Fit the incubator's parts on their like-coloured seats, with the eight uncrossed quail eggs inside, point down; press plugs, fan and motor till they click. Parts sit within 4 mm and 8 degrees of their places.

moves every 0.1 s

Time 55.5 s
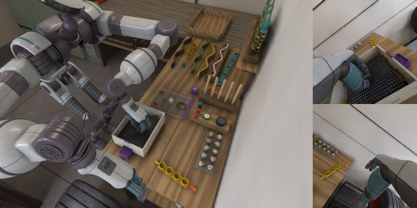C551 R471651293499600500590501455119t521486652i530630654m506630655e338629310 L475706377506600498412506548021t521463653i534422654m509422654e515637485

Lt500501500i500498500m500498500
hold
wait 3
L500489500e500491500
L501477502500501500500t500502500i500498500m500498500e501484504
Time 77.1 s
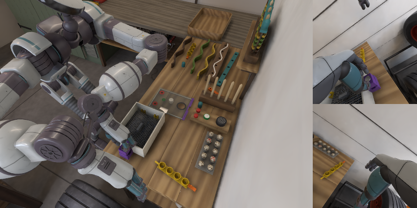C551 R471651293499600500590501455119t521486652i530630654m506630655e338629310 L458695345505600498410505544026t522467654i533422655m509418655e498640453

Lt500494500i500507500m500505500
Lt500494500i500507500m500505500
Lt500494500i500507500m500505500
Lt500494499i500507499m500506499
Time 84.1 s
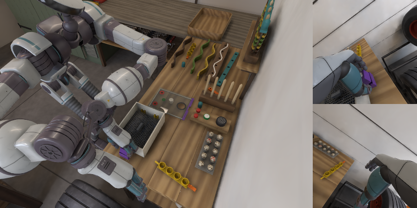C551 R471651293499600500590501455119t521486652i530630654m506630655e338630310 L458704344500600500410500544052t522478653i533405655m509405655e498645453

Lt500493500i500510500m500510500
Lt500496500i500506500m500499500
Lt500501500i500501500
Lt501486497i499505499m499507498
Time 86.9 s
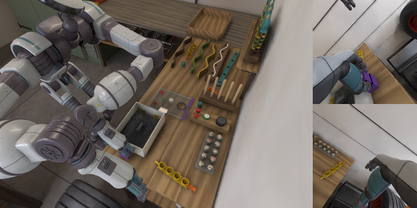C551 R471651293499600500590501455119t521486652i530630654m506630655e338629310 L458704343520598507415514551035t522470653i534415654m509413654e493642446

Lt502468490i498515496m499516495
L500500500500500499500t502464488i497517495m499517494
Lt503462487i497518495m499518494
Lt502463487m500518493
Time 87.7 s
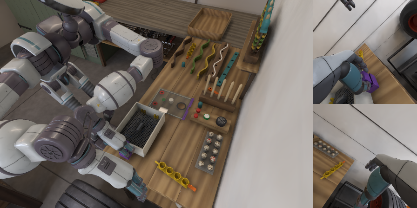C551 R471651293499600500590501455119t521486652i530630654m506630655e338629310 L458704343521597507415515551034t522469653i534416654m508413654e493642446

L500499499503501501500t501472491i497513497m500515495
L500499498508502503500t500473492i497512497m500514495
L500499497511502504500t500474492i498512497
L500500497511502504500
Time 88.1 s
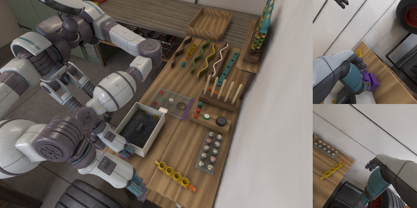C551 R471651293499600500590501455119t521486652i530630654m506630655e338629310 L458704343518597518416505554034t522469653i534415654m508413654e491642444

L500501498508502502500t500475493m501513496
L499502499m501514495
L500502499t500474492
L501501498
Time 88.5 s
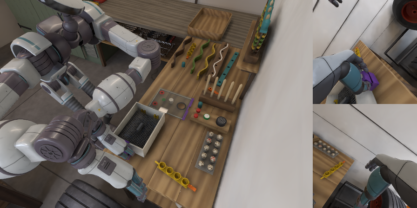C551 R471651293499600500590501455119t521486652i530630654m506630655e338629310 L457704343517596522417502555034t522469653i534416654m509413654e490642442

L502500497
L501500496t500472491i497513496m500515495
L501500497t500471491
Lt501470491
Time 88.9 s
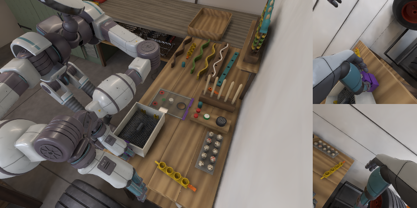C551 R471651293499600500590501455119t521486652i530630654m506630655e338629310 L458705342517596523417502555034t521469653i534416654m509413654e489642442

L500500500498500500500t502468490i498513497m500516495
L500500502494500498500m500516494
L499501504490500497500
L499502505488500496500t502469490e510509512
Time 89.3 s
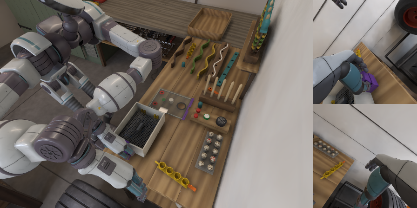C551 R471651293499600500590501455119t521486652i530630654m506630655e338629310 L457705342519597514417509555034t521469653i534416654m509413654e491643444

L499502504490500497500t501471491m500515495e509516512
L500502502t501472491i498512496m500514495e504517506
L500501501498500499500t501472492i498511497e501513503
Lt501473492
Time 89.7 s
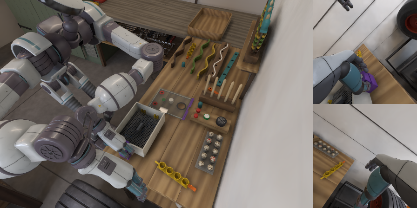C551 R471651293499600500590501455119t521486652i530630654m506630655e338630310 L457706343522597506417515554034t521469653i534417654m509413654e493649447

Lt501472491
hold
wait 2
Lt500485497i499506499m500508498
Lt500500501i500501500m500501500
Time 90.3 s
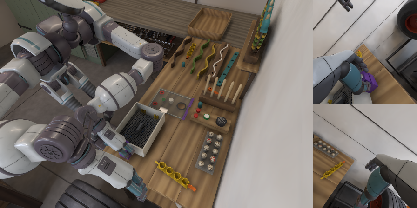C551 R471651293499600500590501455119t521486652i530630654m506630655e338629310 L457706343522597506417515554035t521470653i534416654m509413655e493649447

Lt500501500i500499500m500499500
hold
Lt500499499i500498500m500499500
Lt500500499m500499500
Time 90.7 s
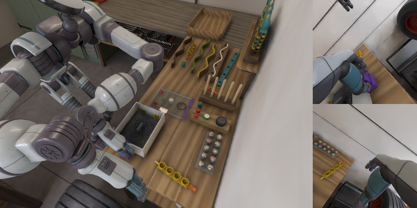C551 R471651293499600500590501455119t521486652i530630654m506630655e338629310 L457706343522597506417515554039t521472653i534415654m509411655e493649447

Lt500504500i500495500m500495500
Lt500509500i500492500m500491499
Lt500507500i499492500m500493499
Lt500504500m500498500
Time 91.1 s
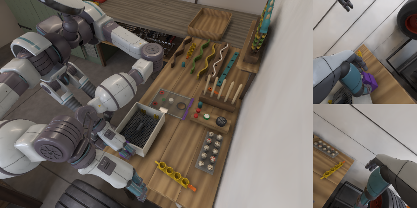C551 R471651293499600500590501455119t521486652i530630654m506630655e338629310 L457705343522597506417515554054t521479653i534407654m509403654e493649447

hold
hold
L500500500500500501500t500499500
L500499501500499503500
L501499501499498504500
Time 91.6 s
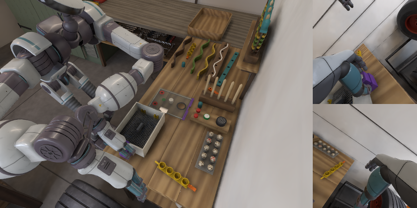C551 R471651293499600500590501455119t521486652i530630654m506630655e338629310 L457705343519598506416513553053t521479653i533406654m509405654e493649447

L502499502498498505500
L501499502498498505500
L501498502498498505500
L501498501498498505500
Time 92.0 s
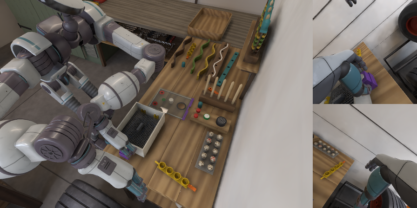C551 R471651293499600500590501455119t521486652i530630654m506630655e338629310 L457705344512599504414509551053t521479653i533406654m509405654e495652450

L501498501498498505500
L501498501498498505500
L501499502499498505500
L502499502499498505500e504501505
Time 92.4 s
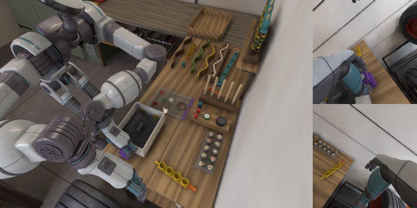C551 R471651293499600500590501455119t521486652i530630654m506630655e338629310 L457704344505600502412503548053t521479653i533406654m509405654e497654452

L501498501498498504500e504495504
L500498501498498503500
L500499501
hold
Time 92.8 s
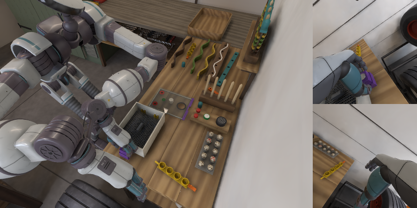C551 R471651293499600500590501455119t521486652i530630654m506630655e338630310 L458704345501600500411501546053t521479653i533406654m509405654e498653453

hold
Lt500497500i500503500m500503500
Lt500493500i500506500m500507500
Lt500490500i500510500m500510500
Lt500500501i500500501m501500500
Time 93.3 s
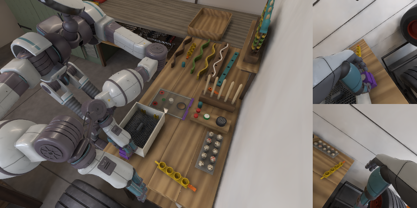C551 R471651293499600500590501455119t521486652i530630654m506630655e338630310 L458704344501600500411501546040t521472653i534411655m509411655e498653454

Lt501494499i500502500m500502499
Lt502480495i499509498m500509497
Lt503465488i498517495m499517494
Lt503466488i498518495m499517494
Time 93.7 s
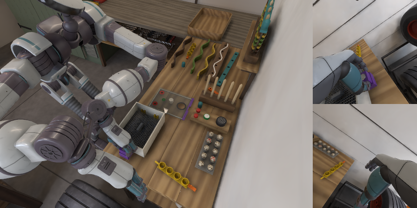C551 R471651293499600500590501455119t521486652i530630654m506630655e338630310 L458704345501600500411501546036t522468652i533411654m509411654e498653454

Lt504464487i498522494m499521493
hold
Lm499521493
Lt504464487
hold
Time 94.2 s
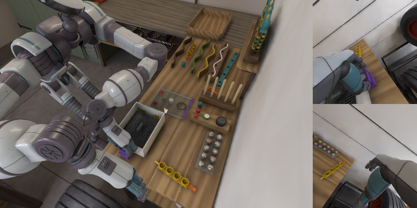C551 R471651293499600500590501455119t521486652i530630654m506630655e338630310 L458704345501600500411501546035t522468652i534412654m509412654e498653454

hold
L499503500e500498500
L499506500
L499509500
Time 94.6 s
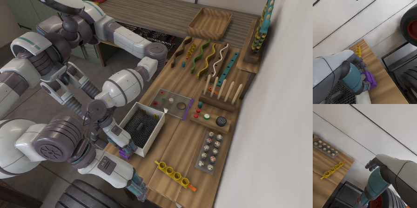C551 R471651293499600500590501455119t521486652i530630654m506630655e338629310 L458704344502600500411502546035t522468652i534412654m509412654e498653453

L500512500
L500515500
L500517500
hold
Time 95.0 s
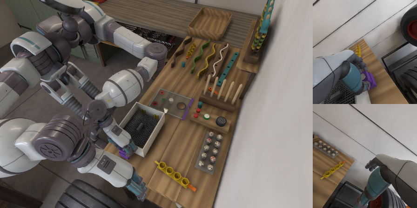C551 R471651293499600500590500455119t521486652i530630654m506630655e338629310 L458705344502600499411502546035t522467652i534412654m509412654e498654454

hold
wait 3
L499511500
L499506500
L499502500
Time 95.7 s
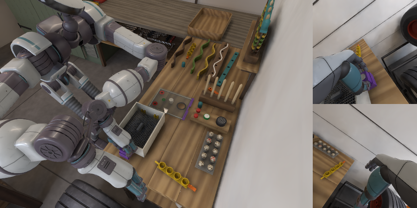C551 R471651293499600500590501455119t521486652i530630654m506630655e338629310 L458704344501600500411501546035t522468652i534412654m509412654e498654454

L499500500
L499498500
hold
L499497500
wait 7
L499496500
L499495500
hold
hold
hold
hold
hold
hold
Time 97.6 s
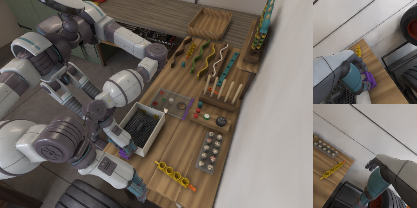C551 R472651293499600500590501455119t521486652i530630654m506630655e338629310 L458704344501600501411501546036t522468652i534412654m509412654e498654454

L499498501e501496500
L499500501t503472491i498516496m499516495
Lt501490498i499505499m500506499
L499500500t500501500i500499500m500500501
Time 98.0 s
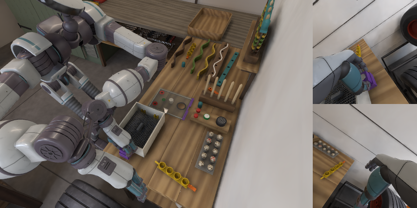C551 R471651293499600500590501455119t521486652i530630654m506630655e338630310 L458704344501600500411501546037t522468652i533411655m509411655e498653454

Lm500499500
Lt500501500
Li500499500m500500499
Lt500503500i500498500m500498499
Lt500509500i500494500m500494499
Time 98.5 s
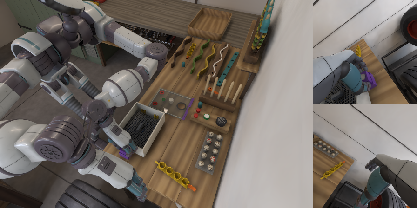C551 R471651293499600500590501455119t521486652i530630654m506630655e338630310 L458704344501600500411501546041t522470653i534409655m509409655e498653453

Li500494500m500493500
Li500497500m500496500
L500499500t500502501i500501500m500501501
L500491500m500503500
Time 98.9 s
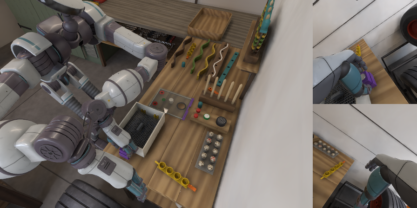C551 R471651293499600500590501455119t521486652i530630654m506630655e338630310 L458704344501600500411501546055t521479653i534404655m509403655e498653453

L500482500i500502500e502479499
L500476500e502466498
L500475500e501470498
L499480500500500501500e501483500
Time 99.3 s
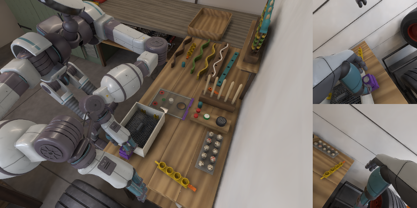C551 R471651293499600500590501455119t521486652i530630654m506630655e338630310 L458696344502600500411501546053t521479654i534406655m509406654e499643453

L500487500
L501492500e500490500
L501496500e500488500
L500498500e500490500
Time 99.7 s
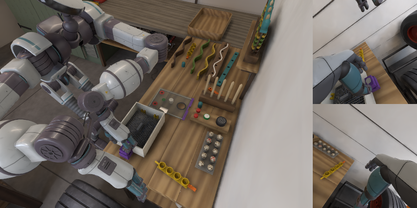C551 R472651293499600500590501455119t521486652i530630654m506630655e338629310 L458692344501600500411501546053t521479654i534406655m509406654e499639453

hold
hold
hold
Lt500501500i500498500m500501500
Lt500508501i498489502m499511496
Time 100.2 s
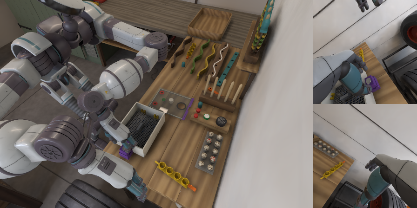C551 R471651293499600500590501455119t521486652i530630654m506630655e338630310 L458691344501600500411501546053t521479654i534406655m509406654e499638453

Lt500520501i495477501m498530475
Lt500528500i491475500m499538451
Lt500527498i491478497m500526452
Li493487496m501508470
